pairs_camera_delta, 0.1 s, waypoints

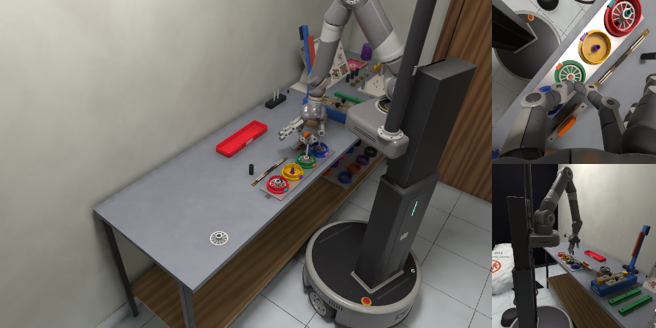R 279 -107 1754, -9 90 43, -100 -8 -4, 0, tips 0 -12 176, 30 124 157, 0 9 178, -30 123 158. Base. Camera 1949, 0 -78 -62

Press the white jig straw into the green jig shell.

position x=+1 y=+7 z=+5 grip=+1 thumb thumb_x=+0 thumb_y=+7 thumb_z=-3 index index_x=+0 index_y=-4 index_z=+4 middle middle_x=+0 middle_y=-11 middle_z=-5 ring ring_x=+0 ring_y=-3 ring_z=+2 | base forward=+1 left=+0 turn_left=+0.0
